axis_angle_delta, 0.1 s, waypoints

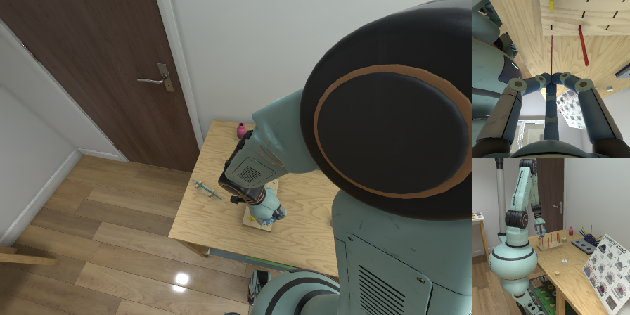R 229 139 149, -2 -49 -87, 84 -48 25, 1, tips 0 -8 146, 8 4 146, -7 4 146. Base. Head 12 57. Camera 37 225 756, 53 11 -84, 21 -98 0

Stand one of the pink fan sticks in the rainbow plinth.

position: 0.0 0.0 -0.1; gripper: 0.0; thumb: 0.0 0.2 -0.1; index: -0.3 -0.2 -0.1; middle: 0.2 -0.1 -0.1
base: 0.0 0.0 0.0
head: -0.1 -0.1
